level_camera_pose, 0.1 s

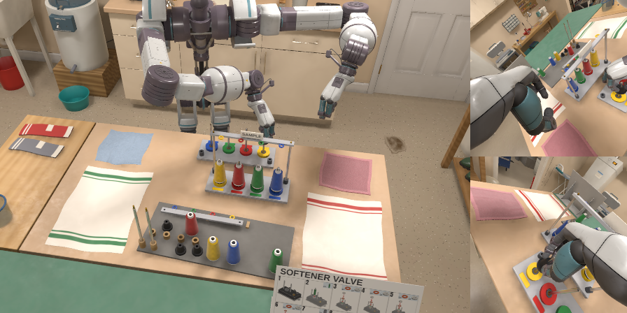R 143 1244 1425, 1 100 1, 36 1 -93, 14, tips 22 39 153, 34 72 154, 8 73 154. L 369 1037 1317, 0 100 0, 54 0 84, 15, tips 24 -33 134, 26 -82 136, 8 -55 93. Base. Camera 1372, 1 69 72, 100 -1 0
R536811606501600501536501407014t500500500i500500500m500500500 L592759579500600500554500584015t500500500i500500500m500500500 B500500500

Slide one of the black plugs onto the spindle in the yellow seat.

R536823606502600501536500407000t501510498i499495498m500497499
